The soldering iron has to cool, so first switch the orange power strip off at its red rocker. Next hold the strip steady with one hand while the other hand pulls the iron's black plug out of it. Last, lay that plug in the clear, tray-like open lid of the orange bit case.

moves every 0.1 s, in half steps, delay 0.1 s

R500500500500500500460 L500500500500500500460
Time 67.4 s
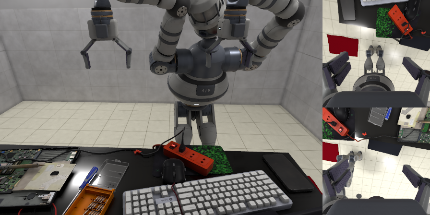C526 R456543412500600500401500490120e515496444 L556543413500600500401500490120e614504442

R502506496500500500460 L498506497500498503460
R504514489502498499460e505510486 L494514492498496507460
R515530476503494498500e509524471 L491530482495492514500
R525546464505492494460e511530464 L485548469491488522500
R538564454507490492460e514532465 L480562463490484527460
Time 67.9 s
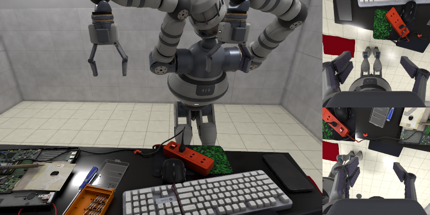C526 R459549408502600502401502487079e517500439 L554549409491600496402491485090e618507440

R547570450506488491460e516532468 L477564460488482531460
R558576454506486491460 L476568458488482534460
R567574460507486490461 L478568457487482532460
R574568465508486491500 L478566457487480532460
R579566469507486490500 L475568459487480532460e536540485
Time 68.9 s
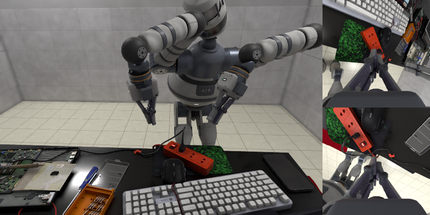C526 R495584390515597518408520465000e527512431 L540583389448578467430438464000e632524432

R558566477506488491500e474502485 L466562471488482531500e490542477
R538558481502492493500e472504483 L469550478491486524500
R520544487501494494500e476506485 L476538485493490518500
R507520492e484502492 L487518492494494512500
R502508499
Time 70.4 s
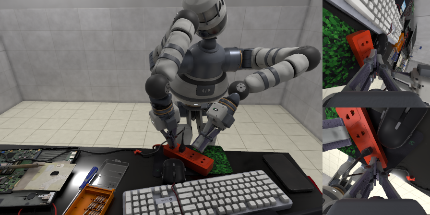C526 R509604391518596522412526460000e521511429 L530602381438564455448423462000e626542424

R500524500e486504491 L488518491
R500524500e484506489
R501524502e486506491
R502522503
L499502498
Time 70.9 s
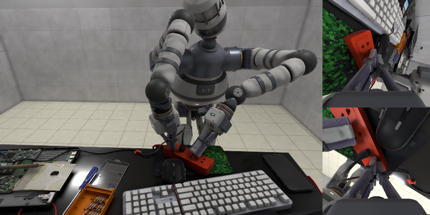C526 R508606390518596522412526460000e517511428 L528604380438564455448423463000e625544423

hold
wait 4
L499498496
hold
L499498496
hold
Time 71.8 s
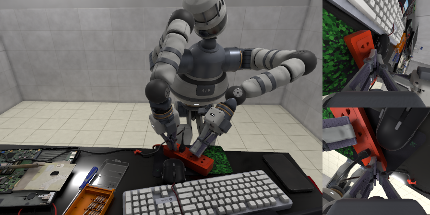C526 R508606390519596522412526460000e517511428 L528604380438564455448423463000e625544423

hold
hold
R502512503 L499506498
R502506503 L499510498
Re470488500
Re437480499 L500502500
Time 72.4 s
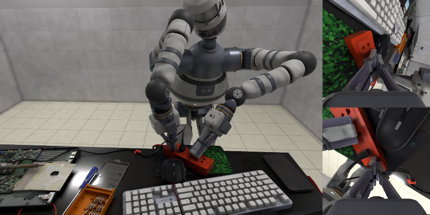C526 R508606390518596522412526460000e516510428 L528605379438564455448423463000e624545423

R502506506e417480499
Re414488499
Re413496497
R502506506503500498500e413504497
Re415512496
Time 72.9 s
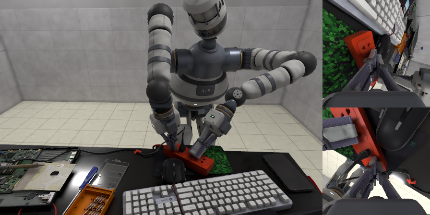C526 R508606390518596522412525460000e496506429 L528605379438564455448423463000e625545423

Re415518496
Re418524496
Re420532497
R502506503e423538497
Re423546497
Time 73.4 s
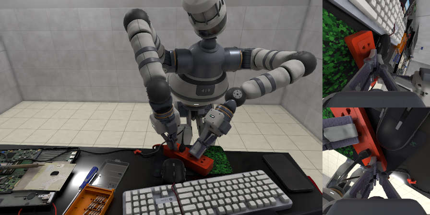C526 R508606390517596522412525460000e477512428 L528605379438564455448423463000e625545423

Re428552497
Re432560496
Re438564497
R502506503500500497500e445568496
Re450572497
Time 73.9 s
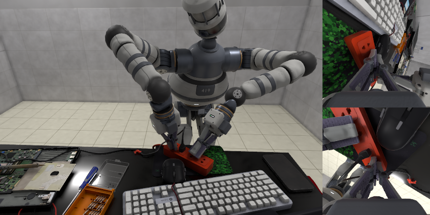C526 R509606390518596522412525459000e461525428 L528605379438564455448423463000e624545423

R501502504498498497538e458556504 L500504500
R499492506490494497500 L500510500
R499488508482486496500 L500514500
R499488508476482495500 L501516502
R500492510474480495500 L500516500
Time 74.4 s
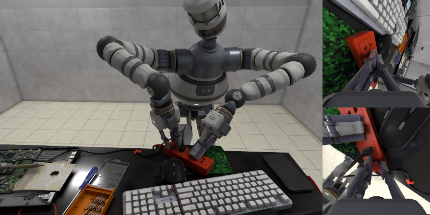C526 R509604392519598510418521448038e453531432 L528607379437563455448423463000e625546423

R500494507471478494500 L500522500
R502496506469478495500 L500528500
R502496503469478495500 L500534500
R504494499471478494500 L500536500
R508494494471478494500
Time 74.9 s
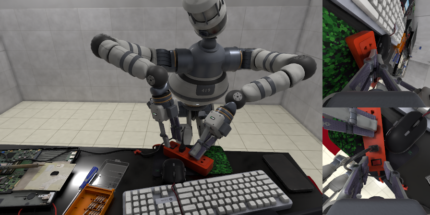C526 R509602394522597490429509430038e445531440 L528607379436562454450421464000e626549423

R514498489474482495500e484514515
R522500483480486497500e497506500
R526502478489492498500e509502486
R528506474e524492475
R520510477e520496477
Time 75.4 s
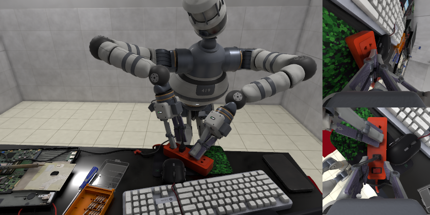C526 R515603390526594478437500422038e446532439 L528607379436562454450421464000e626549423

R514512485e515498484
R507508490
hold
R499502496
hold
hold
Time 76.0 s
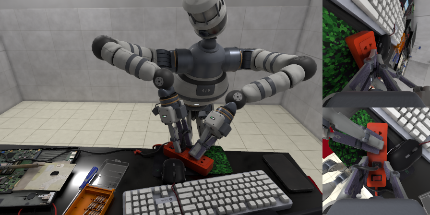C526 R517604388526594478437500423038e448532436 L528607379436562454450421464000e626549423

hold
hold
R498502494
R497502492
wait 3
R499502496500500500462
hold
hold
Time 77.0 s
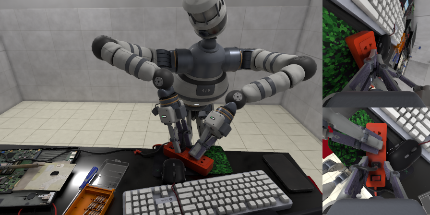C526 R517604388526594478437499422038e448532436 L528607379436562454450421464000e626549423

hold
hold
hold
R498500497
R498492497
R498484497
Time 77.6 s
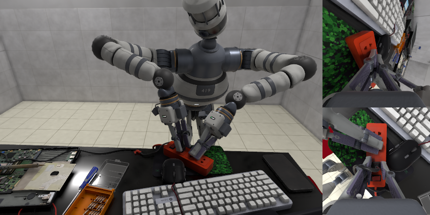C526 R517604388526594478437499422022e448532436 L528607379436562454450421464000e626549423

R498474497
R498462497
R499450498499500498500
R500444497
R502442496
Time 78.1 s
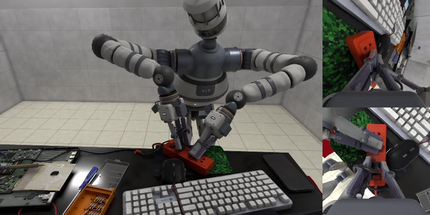C526 R517597388526594478437500422022e448529438 L527607380436562454450421464000e626549423

R499476498
R499492496
R500500497
hold
hold
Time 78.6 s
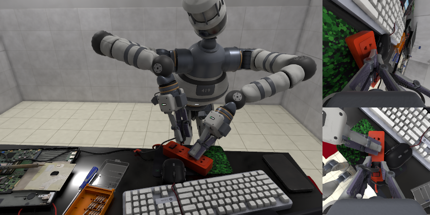C526 R517594388526594478437500422022e447528439 L527607380436561454450421464000e626549423

hold
hold
hold
hold
hold
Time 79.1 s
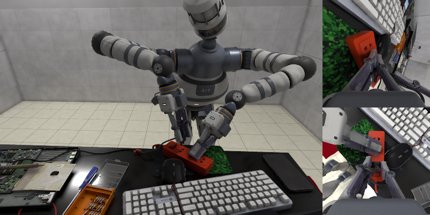C526 R517594388526594478437500422022e447528439 L527607380436561454450421464000e626549423

R490496493504500505500 L503524498
R478488487507498510500 L504510499
R457480479513496518500 L504490499e490462503
R438478474516496525500 L510468503504500495538e495452506
R423486470520494530500 L520446513e519444516
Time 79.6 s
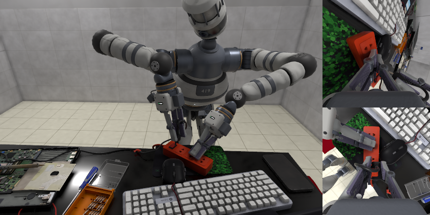C526 R509590384517598486439499421022e450526437 L528604380438564455448423463000e625543423

R415502466522494533500 L536442528e540448523
R413512463522494536500 L554440539500500500500e557446533
R410518462522494536500 L565438547
R409518465521494534500 L566440548
R407520465522494536500e541516462 L561444545
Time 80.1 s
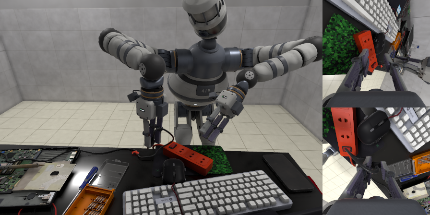C526 R487592375490599506444499417022e459525430 L541588389438564455448423463038e639530432

R408520464522492536500e548522457 L544460532
R410520462522492536500e554528455 L527476520
R414526464519492536500e554538452 L513490510
R421532467519492536500
R437542475518492534500
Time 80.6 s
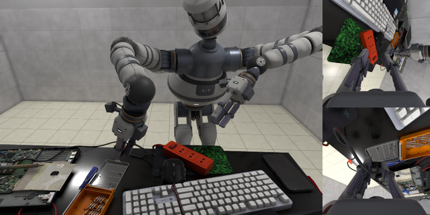C526 R466597367462590522449500414022e471534418 L548582394438564455448423463038e646525439

R451548481518494531500
R466546488513494525500
R481536492508496517500
R492520496
hold
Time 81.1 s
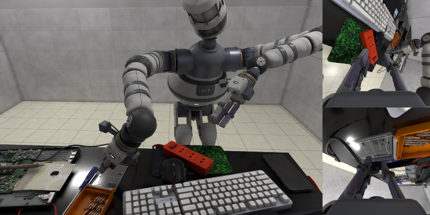C526 R458606364446579529452500412022e482545412 L548582394438564455448423463038e646525439

R497502500501500502500
hold
hold
hold
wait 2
R501500504 L501502502
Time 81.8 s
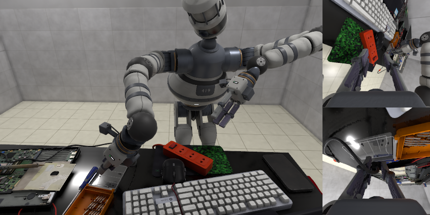C526 R458606364446579530452500412022e482546412 L548582394438564455448423463038e646525439

hold
hold
L500502500
hold
hold
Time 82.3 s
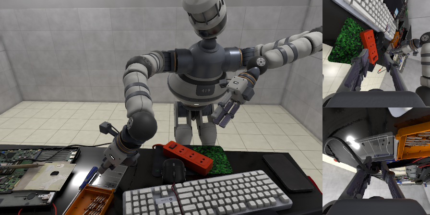C526 R458606364446579530452500412022e481545412 L548582394438564455448423463038e646525439

R503508500
R503514500
R503520500
R503520500
R503520500
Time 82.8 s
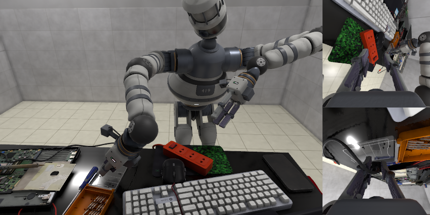C526 R459609364446579530452500412022e482547412 L548582394438564455448423463038e646525439

R502518499
hold
R500504500
hold
hold
hold
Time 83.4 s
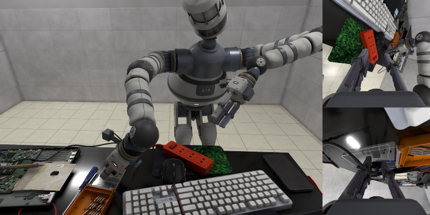C526 R459612364446579530452500412022e482548412 L548582394438564455448423463038e646525439

R500500500500498500516
hold
R500500500500500500500
hold
hold
hold
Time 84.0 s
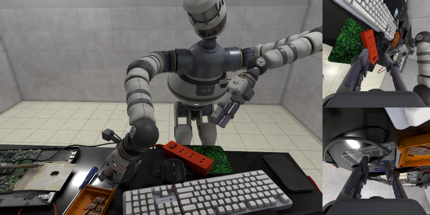C526 R459612364446579530452500412038e482548412 L548582394438564455448423463038e646525439

R502494499
R506486498
R512474499
R514462502
R517446510
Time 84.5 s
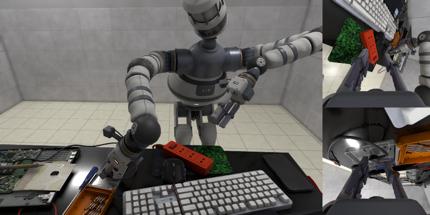C526 R461607364446579529452500412038e483545412 L548582394438564455448423463038e646525439

R516432521
R513426528e471444521
R511426532e473444525 Le500500500
R509438528e482450523
R506456521e496462515
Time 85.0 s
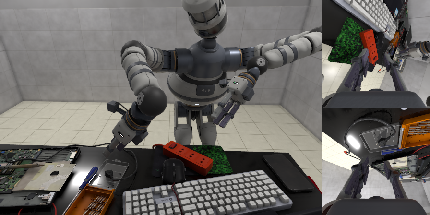C526 R464590370446579529453500412038e477531417 L548582394438564455448423463038e646525439

R503474510e503478508
hold
hold
hold
hold
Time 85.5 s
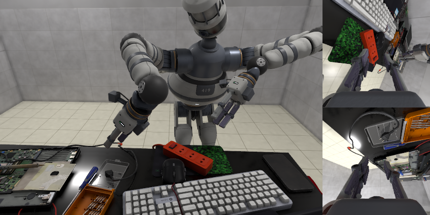C526 R465587372446579529452500412038e478528418 L548582394438564455448423463038e646525439

hold
hold
hold
hold
hold
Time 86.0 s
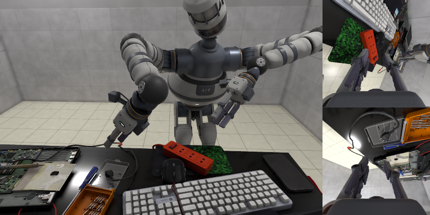C526 R465587372446579530452500412038e478528418 L548582394438564455448423463038e646525439

done
